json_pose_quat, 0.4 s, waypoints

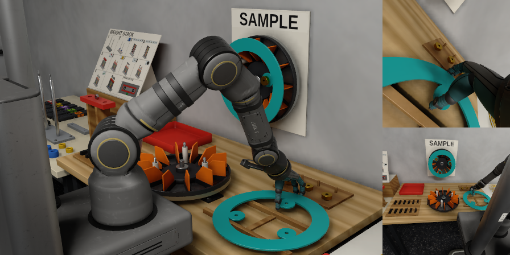R 539 -61 822, 4 0 -100, 100 3 4, 73, tips 13 -3 105, 18 83 105, 3 83 106. Base. Camera -383 -813 1430, 59 74 -31, 78 -63 -4
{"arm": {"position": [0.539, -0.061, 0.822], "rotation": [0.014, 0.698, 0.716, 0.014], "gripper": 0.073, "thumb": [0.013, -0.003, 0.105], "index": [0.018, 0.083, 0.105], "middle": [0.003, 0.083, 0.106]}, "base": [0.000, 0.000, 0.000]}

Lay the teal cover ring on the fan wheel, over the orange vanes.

{"arm": {"position": [0.539, -0.061, 0.883], "rotation": [0.014, 0.697, 0.717, 0.014], "gripper": 0.028, "thumb": [0.013, 0.025, 0.105], "index": [0.018, 0.060, 0.106], "middle": [0.003, 0.073, 0.106]}}
